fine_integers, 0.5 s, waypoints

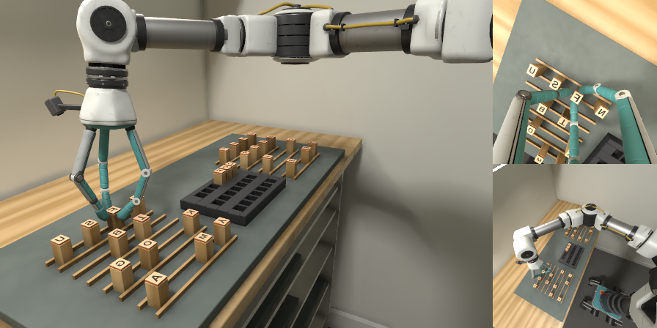R 595 49 58, 0 15 -99, 0 -99 -15, 18, tips 0 -13 198, 15 6 199, -15 7 199. Base. Camera 154 386 339, 45 -82 -36, -88 -48 -1
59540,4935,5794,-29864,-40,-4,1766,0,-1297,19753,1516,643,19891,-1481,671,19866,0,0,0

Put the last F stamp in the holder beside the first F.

59438,4774,8286,-29865,-41,-1,319,0,-1297,19745,944,548,19720,-932,581,19701,1,-2,0
